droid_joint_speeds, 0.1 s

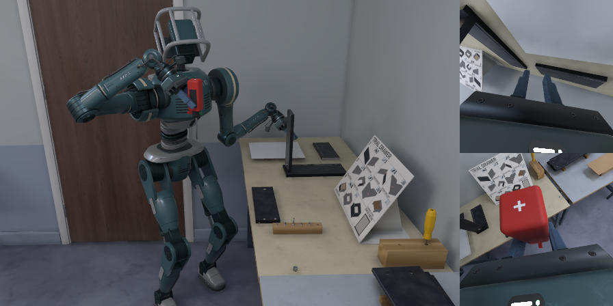R joints 103 65 -61 122 98 -80 27, 429 -190 473, 58 42 -70, 58 -81 0, 42. L joints -15 9 90 107 -117 92 136, 155 613 97, 75 18 -63, -38 90 -20, 28. Torso joints 399. Base. Camera 1601 -939 829, -74 57 -36, 61 79 -1

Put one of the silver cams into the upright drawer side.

[0.00, 0.00, 0.00, 0.00, 0.00, 0.00, 0.00, 0.71, 0.00, 0.00, 0.00, 0.00, 0.00, 0.00, 0.00, 0.74, 0.000, -0.098, 0.122, -0.14]
